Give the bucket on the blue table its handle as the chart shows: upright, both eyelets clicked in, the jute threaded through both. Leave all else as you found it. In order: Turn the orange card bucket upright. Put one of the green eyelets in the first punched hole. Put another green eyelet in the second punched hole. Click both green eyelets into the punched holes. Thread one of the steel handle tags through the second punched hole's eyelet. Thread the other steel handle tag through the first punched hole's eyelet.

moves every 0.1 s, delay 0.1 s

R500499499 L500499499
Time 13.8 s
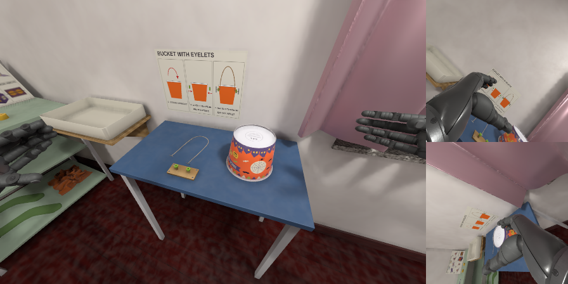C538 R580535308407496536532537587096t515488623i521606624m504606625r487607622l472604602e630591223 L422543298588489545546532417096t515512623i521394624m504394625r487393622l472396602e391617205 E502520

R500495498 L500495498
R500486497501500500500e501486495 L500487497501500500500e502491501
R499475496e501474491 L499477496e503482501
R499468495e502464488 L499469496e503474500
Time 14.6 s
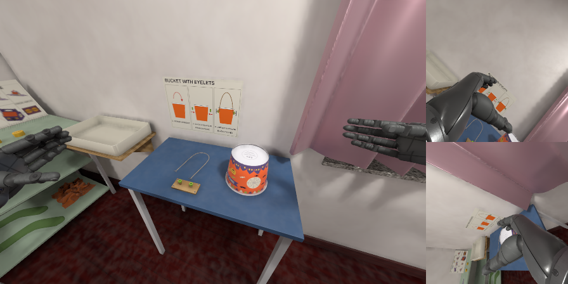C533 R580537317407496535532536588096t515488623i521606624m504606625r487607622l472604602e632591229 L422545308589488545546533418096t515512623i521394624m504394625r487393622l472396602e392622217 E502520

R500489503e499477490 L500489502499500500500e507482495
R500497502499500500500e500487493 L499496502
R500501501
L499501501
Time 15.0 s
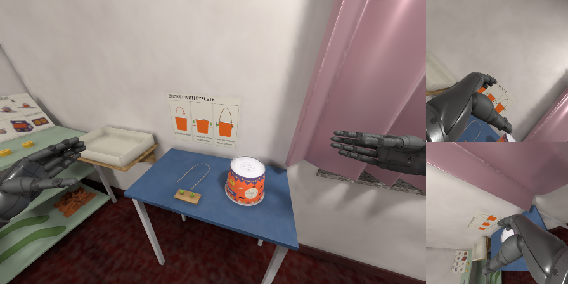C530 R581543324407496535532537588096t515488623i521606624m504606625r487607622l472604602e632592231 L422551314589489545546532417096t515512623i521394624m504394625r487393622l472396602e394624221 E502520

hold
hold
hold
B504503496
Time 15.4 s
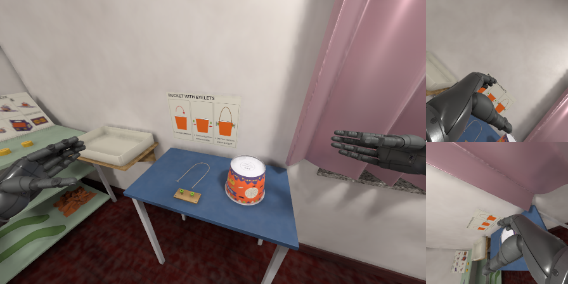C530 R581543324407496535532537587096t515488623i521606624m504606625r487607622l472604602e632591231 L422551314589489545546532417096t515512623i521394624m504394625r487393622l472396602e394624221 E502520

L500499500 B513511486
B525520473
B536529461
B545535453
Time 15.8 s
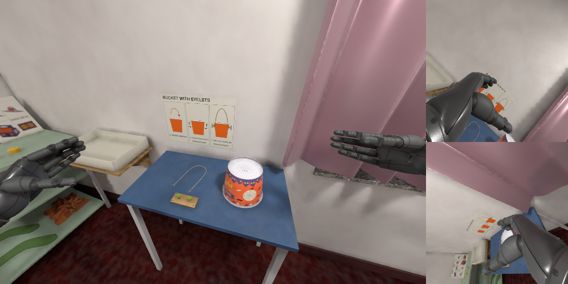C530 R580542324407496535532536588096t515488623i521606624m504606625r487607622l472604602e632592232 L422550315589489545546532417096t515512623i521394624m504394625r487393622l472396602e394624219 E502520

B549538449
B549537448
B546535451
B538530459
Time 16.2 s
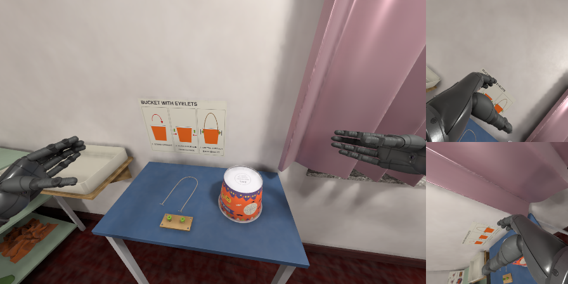C530 R581542324407496536532537587096t515488623i521606624m504606625r487607622l472604602e634591230 L422551314589489545546532417096t515512623i521394624m504394625r487393622l472396602e396624216 E502520

B529523469
B517513481
hold
hold
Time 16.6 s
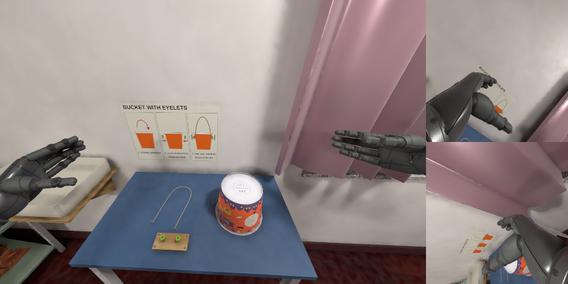C531 R581542323407496536532537587096t515488623i521606624m504606625r487607622l472604602e633591229 L423551314589489545546532417096t515512623i521394624m504394625r487393622l472396602e395624219 E502520

hold
hold
hold
hold
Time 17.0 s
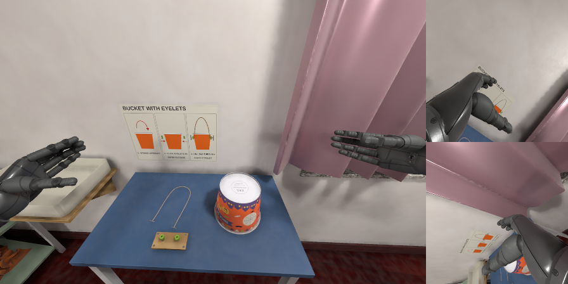C530 R581542324407496535532537588096t515488623i521606624m504606625r487607622l472604602e632591231 L422551314589489545546532417096t515512623i521394624m504394625r487393622l472396602e394624221 E502520

hold
hold
E500501
E498517
E493545
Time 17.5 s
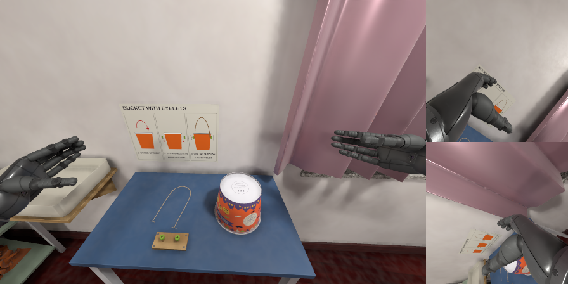C530 R581542324407496535532537587096t515488623i521606624m504606625r487607622l472604602e632591231 L422551314589489545546532417096t515512623i521394624m504394625r487393622l472396602e394624221 E502520

E489576
E486595
E487591
E490566
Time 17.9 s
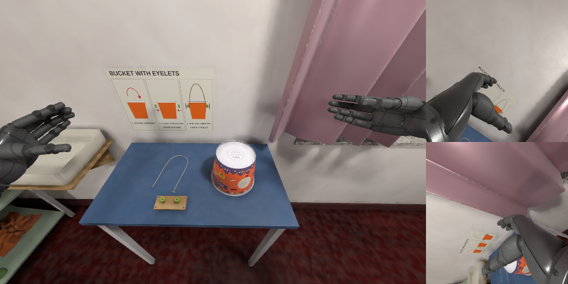C544 R577537328405496532529537588096t515488623i521606624m504606625r487607622l472604602e632586237 L419545313587489548549532419096t515512623i521394624m504394625r487393622l472396602e394618219 E500534

hold
hold
hold
hold
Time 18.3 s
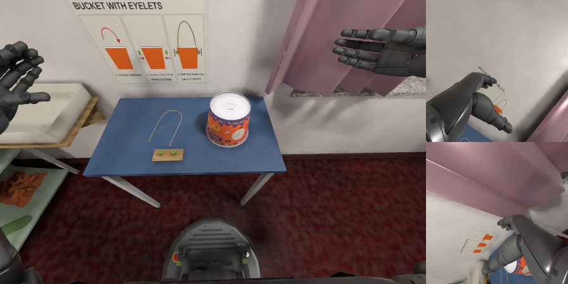C557 R574532333404496529526537589096t515488623i521606624m504606625r487607622l472604602e631581244 L416540313585489551551532420096t515512623i521394624m504394625r487393622l472396602e394614218 E498547

hold
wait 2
Lt511493502i500495498m500498500
Lt543468499i502485493m500490498r500495498l499499499
Lt559437483i504470481m500476494r498486495l496494496
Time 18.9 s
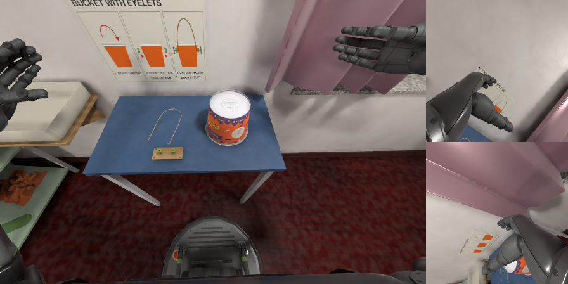C557 R574532334404496529526537589096t515488623i521606624m504606625r487607622l472604602e631581244 L416540313585489551552532421096t522508624i521392623m504393625r487393622l472396602e394614218 E498547

Lt545415463i505471479m500462483r496472485l492487490
Lt501414453i504477479m500466480r496470481l491485487
Lt483445467i502490489m501483488r497480484l492488488
Lt483477487i501496495m501491492r499493494l495493492
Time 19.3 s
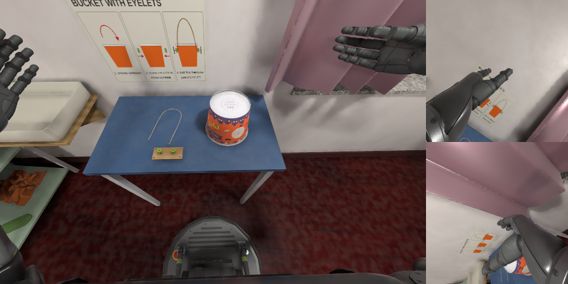C557 R574532334404496529526537589096t515488623i521606624m504606625r487607622l472604602e631581244 L416540313585489551552532420041t574412582i526360601m504352607r484361605l464384593e394614218 E498547

Lt490493498i500504503m500498498
Lt497499500i498523512m500514509r500508506l499500499
Lt501502502i497545509m500542516r502529514l502511506
Lt503504503i497549500m500554510r503549509l505532509
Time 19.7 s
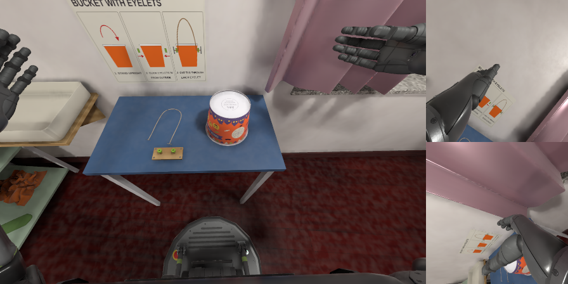C557 R574532334404496529526537589096t515488623i521606624m504606625r487607622l472604602e631581244 L416540313585489551552532421018t560399576i525375612m504358611r483364606l461382591e394614218 E498547

Lt503504503i499534491m500546496r503550497l506542502
Lt504504502m500527492r502531493l505534495
Lt503503501r501512495
Lt501501500i500501499m500504498r500505497
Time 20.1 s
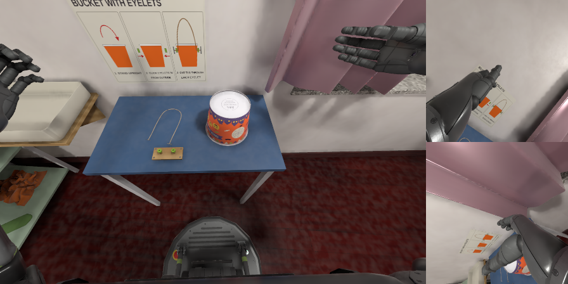C557 R574532334404496529526537589096t515488623i521606624m504606625r487607622l472604602e631581244 L416540313585489551552532421000t564404580i523419606m505413612r487418608l468427595e394614218 E498547

Lm500502499l500503497
Rt511507502i500505498m500502500
Rt543533499i502515493m500510498r499506498l499501499
Rt559563483i504530481m500524494r498514495l496506496
Rt545585463i505529479m500538483r497528485l492513490
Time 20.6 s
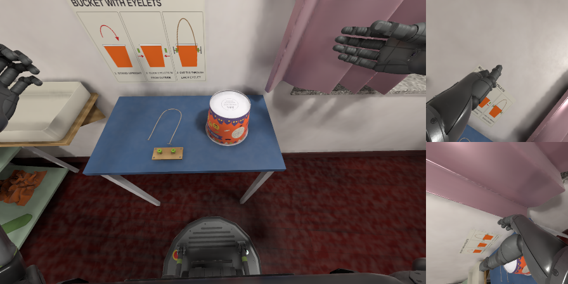C557 R574532334404496529526537589096t531497625i521611622m504610625r487608621l472604602e631581244 L416540313585489551552532421000t564404580i523419605m505416611r487422606l468431591e394614218 E498547

Rt501586453i504523479m500534480r496529480l491515487
Rt483555467i502510489m501517488r497520484l492512488
Rt483523487i501504495m501508492r498507494l495507492
Rt490507498i500497502m500502498
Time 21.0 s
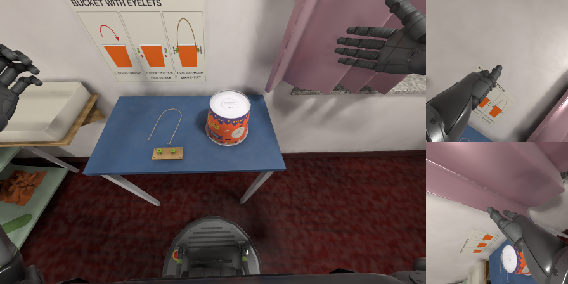C557 R574532334404496529526537589034t568596578i526641601m504649606r483640602l463617593e631581244 L416540313585489551552532421000t564404580i523419605m505416611r487422606l468431591e394614218 E498547

Rt497501500i498477512m500487509r501492507l499500499
Rt501498502i497455509m500459516r502472513l502489506
Rt505495503i497451501m500447510r504451509l505468509
Rt503497502i499466491m500452496r503450497l506458502
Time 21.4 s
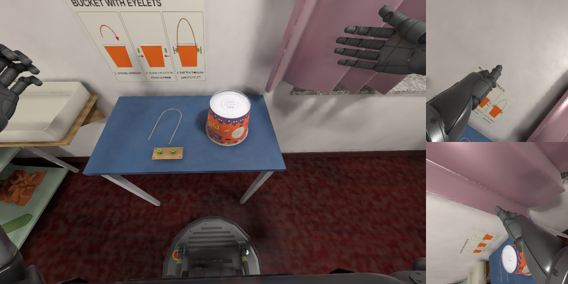C557 R574532333404496529526537589009t561600577i524615615m504634616r484630609l461616593e631581244 L416540313585489551552532421000t564404580i523419605m505416611r487422606l468431591e394614218 E498547

Rt502498501m500473492r502469493l505466495
hold
Rt501498501i500498499m500496498r500495498
Ri500499499r500497498l500497497
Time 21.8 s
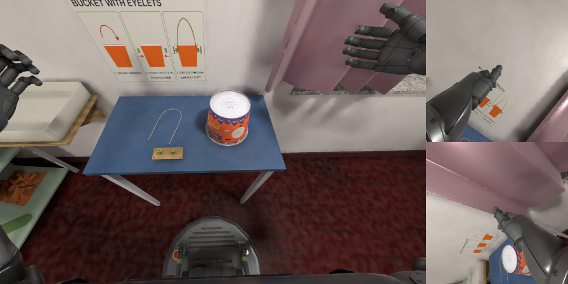C557 R574532333404496529526537589000t564597579i523581606m505586612r487581608l468572594e631581244 L416540313585489551552532421000t564404580i523419605m505416611r487422606l468431591e394614218 E498547

hold
R498498499500499501500
R496495498500498503500
R494493496500497505500e500499500
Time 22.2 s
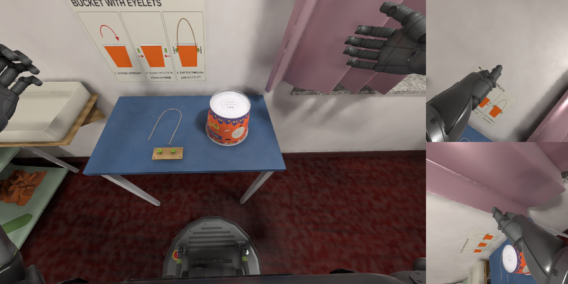C557 R573532333404495528525537590000t564596580i523580605m505584611r487578606l468569591e631581244 L416540313585489551552532421000t564404580i523419605m505416611r487422606l468431591e394614218 E498547

R493491495499496507500e501499499
R492488493499495510500e501498499
R491485492499494512500e500499500
R490483490499493513500e500499500
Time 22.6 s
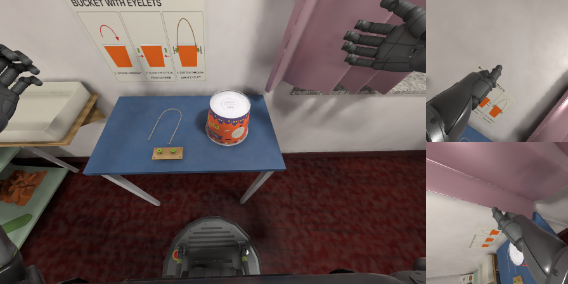C557 R571528331404485523515540590000t564596580i523580605m505584611r487578606l468569591e631581244 L416540313585489551552532420000t564404580i523419605m505416611r487422606l468431591e394614218 E498547

R490481489498491515500e500499501
R490478488497490518500e500499501
R492475487496490520500e500500501
R493473486495489521500e501499501
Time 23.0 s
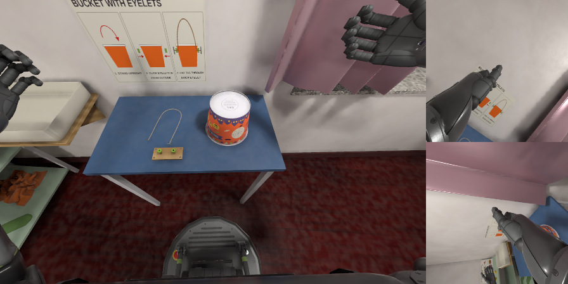C557 R567519326407465513495544590000t564596580i523580605m505584611r487578606l468569591e631581244 L416541313585489551552532421000t564404580i523419605m505416611r487422606l468431591e394614218 E498547

R496471486494488523500e501499501
R499469487493488525500e501498500
R502469488492488527500e500499500
R505469490490487528500e500499501
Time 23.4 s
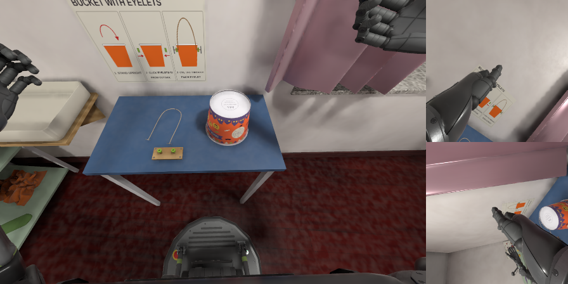C557 R566507320422438503467546583000t564596580i523580605m505584611r487578606l468569591e632579244 L416540313585489551552532421000t564404580i523419605m505416611r487422606l468431591e394614218 E498547

R510469492488486529500e500499501
R514470495487486530500e500498501
R517472499485486531500e500499501
R519476503483485531500e500500502
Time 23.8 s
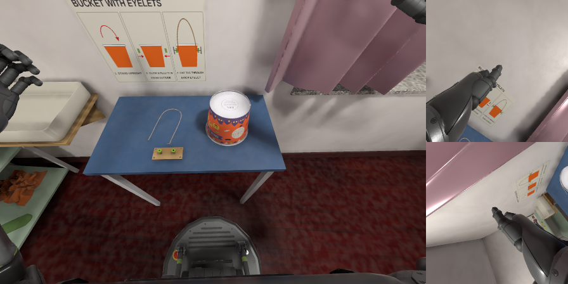C557 R572494318452412504436539566000t564596580i523580605m505584611r487578606l468569591e632579245 L416540313585489551552532421000t564404580i523419605m505416611r487422606l468431591e394614218 E498547

R522480507480485532500e501499500
R523485511478484533500e501498500
R523490515477484532500e501497500
R522496520475483532500e500498501
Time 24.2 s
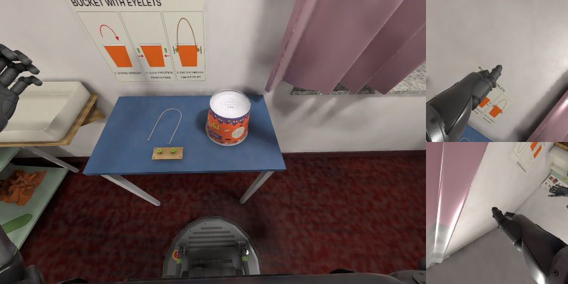C557 R582486322490404525411520541000t564596580i523580605m505584611r487578606l468569591e632578245 L416540313585489551552532421000t564404580i523419605m505416611r487422606l468431591e394614218 E498547

R520503523473483531500e500498501
R516510525471483531500e501497500
R511517527470482530500
R505522527469482528500
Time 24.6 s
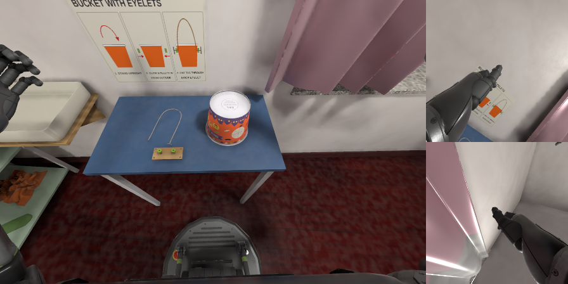C557 R590489333518422560402490517000t564596580i523580605m505584611r487578606l468569591e633577245 L416540313585489551552532420000t564404580i523419605m505416611r487422606l468431591e394614218 E498547

R499527524468481527500
R493532521467480526500e501497500
R487536517466480525500e500499501
R482541514466481521500e500499501
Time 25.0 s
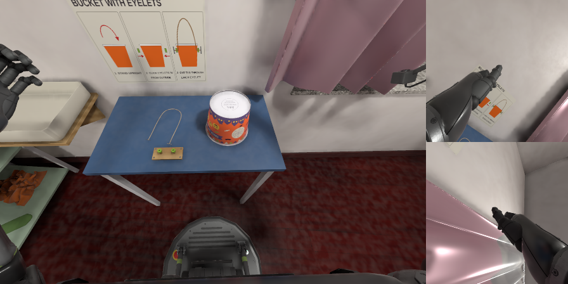C557 R590502344520463591409459503000t564596580i523580605m505584611r487578606l468569591e633575245 L416540313585489551552532421000t564404580i523419605m505416611r487422606l468431591e394614218 E498547

R480549512465483517500e502496497
R481560511465485511500e503496494
R481566506465485507500e503495492
R480565499466485505500e503494493
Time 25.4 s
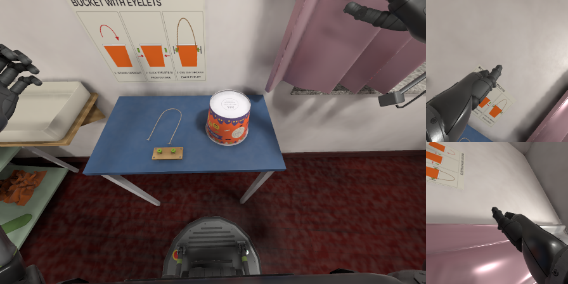C557 R582525349501512599418443508000t564596580i523580605m504584611r487578606l468569591e634574244 L416540313585489551552532421000t564404580i523419605m505416611r487422606l468431591e394614218 E498547

R479561491468484505500e503494492
R479557485470484505500e503494493
R479549479473483505500e503494493
R479543475474483505500e503494494
